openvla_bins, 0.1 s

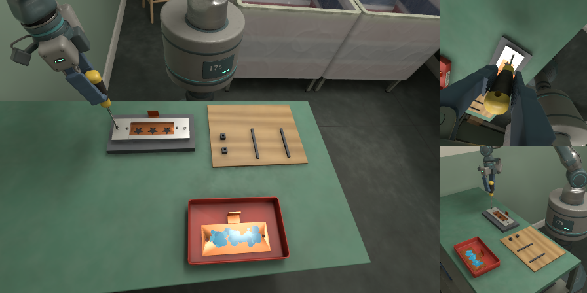R -294 -140 542, 11 49 86, -35 -79 50, 31. Base. Camera 604, 11 -52 -85

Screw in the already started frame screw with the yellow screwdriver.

128 128 128 128 128 128 62 128 128 128
